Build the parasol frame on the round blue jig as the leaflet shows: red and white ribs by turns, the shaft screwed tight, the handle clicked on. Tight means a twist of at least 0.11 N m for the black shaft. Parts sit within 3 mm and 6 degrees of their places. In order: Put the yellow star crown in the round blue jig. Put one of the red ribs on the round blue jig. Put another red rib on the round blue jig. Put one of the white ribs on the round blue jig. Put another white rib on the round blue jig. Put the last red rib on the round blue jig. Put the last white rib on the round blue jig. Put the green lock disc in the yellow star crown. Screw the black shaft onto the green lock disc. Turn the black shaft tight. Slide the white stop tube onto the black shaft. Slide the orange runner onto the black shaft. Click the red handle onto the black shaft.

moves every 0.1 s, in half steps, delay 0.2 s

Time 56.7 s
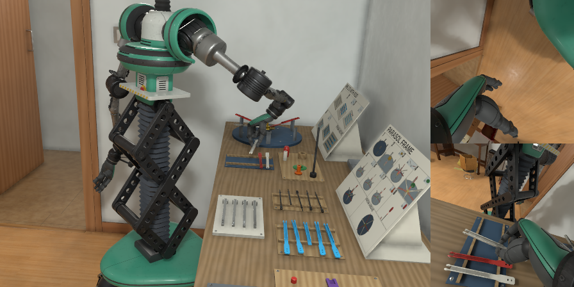C520 R548651677493596473405502532000t515536624i516556626m506544569r491540561l479539555e538579618 L362741743441552439500424435096t515512623i521394624m504394625r487393622l472396602e392613742

R520452572496560502500
R519460570499560503500
R519466570499560503500m500500497r500501498l500501499e503496503
R519474570499560503500e504496505
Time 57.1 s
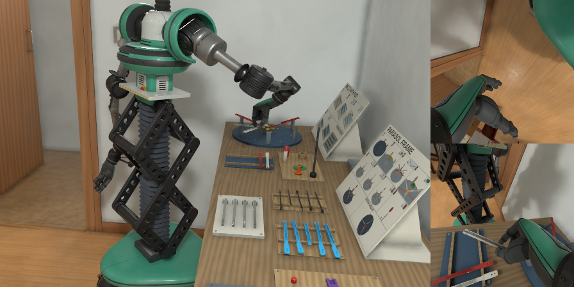C520 R551638692480595476428502569000t515536624i516556626m507544566r490540558l479540552e539578619 L363741743441552439500424435096t515512623i521394624m504394625r487393622l472396602e392613742

R519480570501560502500
R518482569501560502500m500501499r500502499l500501499
R516486568501562502500
R516488569501562502500
